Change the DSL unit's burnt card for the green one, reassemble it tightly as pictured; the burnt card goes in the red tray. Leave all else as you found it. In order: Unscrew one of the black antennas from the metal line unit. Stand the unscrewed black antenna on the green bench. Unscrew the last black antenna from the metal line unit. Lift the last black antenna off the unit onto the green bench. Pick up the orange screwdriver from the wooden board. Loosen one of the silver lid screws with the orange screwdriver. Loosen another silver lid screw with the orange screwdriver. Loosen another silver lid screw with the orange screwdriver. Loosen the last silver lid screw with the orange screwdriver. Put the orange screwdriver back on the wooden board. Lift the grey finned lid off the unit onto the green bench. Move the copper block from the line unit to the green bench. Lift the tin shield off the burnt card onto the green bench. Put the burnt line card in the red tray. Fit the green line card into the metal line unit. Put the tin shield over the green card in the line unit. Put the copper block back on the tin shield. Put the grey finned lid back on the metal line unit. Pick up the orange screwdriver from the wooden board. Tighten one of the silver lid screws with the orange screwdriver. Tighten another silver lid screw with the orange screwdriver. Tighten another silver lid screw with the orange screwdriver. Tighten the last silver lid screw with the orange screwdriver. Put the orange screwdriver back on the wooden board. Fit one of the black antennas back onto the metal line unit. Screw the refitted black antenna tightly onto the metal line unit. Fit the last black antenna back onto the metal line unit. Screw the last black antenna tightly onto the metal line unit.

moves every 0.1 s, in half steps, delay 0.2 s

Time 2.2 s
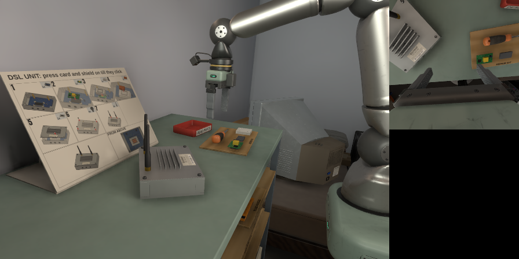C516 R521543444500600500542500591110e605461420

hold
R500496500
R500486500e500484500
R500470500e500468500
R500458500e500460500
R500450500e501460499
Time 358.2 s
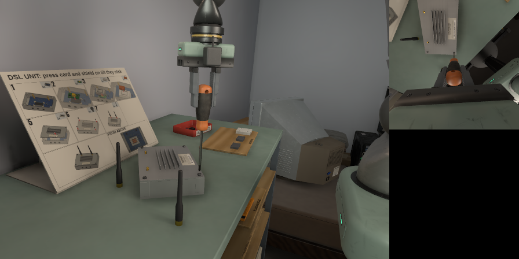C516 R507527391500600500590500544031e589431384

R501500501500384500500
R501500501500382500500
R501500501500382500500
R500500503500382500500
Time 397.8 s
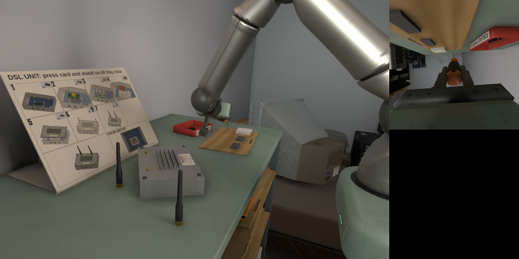C516 R529555490533541585407500536031e551457408

R499548496
R495558491
R494560484
R494562484499500501507
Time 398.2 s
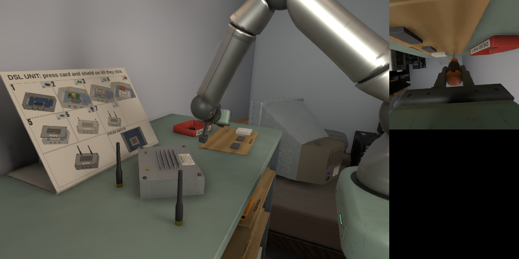C516 R529562489533540585407500536032e548461409

R496554490
R499534496
R500516500497500500523
R500506500
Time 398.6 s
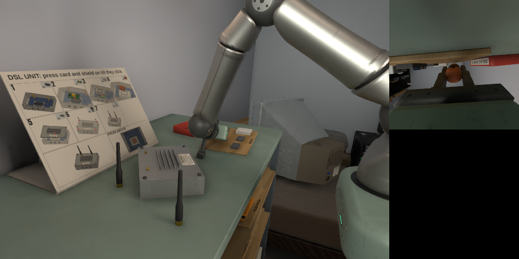C516 R528574487533540586407500536032e541469409

hold
hold
hold
hold
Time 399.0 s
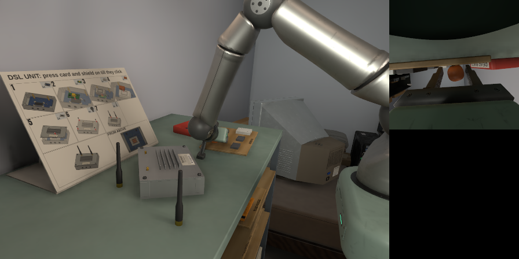C516 R528575487533540585407500536055e540471410

R500470500
R497442494499500501476
R479430471493500504500
R455438446484500506500
R438456421476500509500
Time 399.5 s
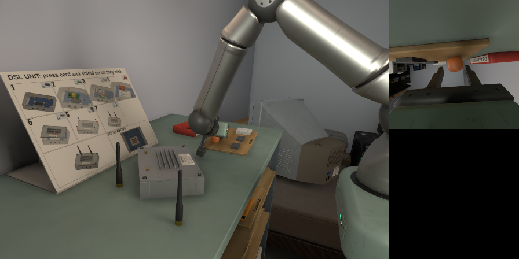C516 R527569486533541585407500536037e543466408

R426474405468500513500
R419484398464500514500e525474488
R421486396464502514500e519482497
R422486398464502514500
